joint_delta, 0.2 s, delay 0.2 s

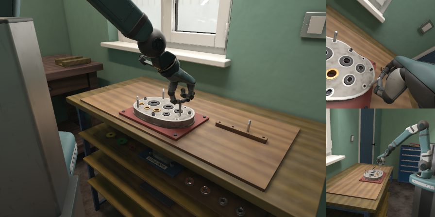R joints 76 4 129 10 0, 189 -439 109, 0 0 -100, 25 -97 0, 0, tips 18 36 106, 19 54 108, 6 44 65. Torso joints 552. Base. Camera -421 -224 385, 88 -22 -41, -24 -97 1

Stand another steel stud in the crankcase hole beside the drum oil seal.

R493491516494503500t500502499i501497498m500500502 B500500500
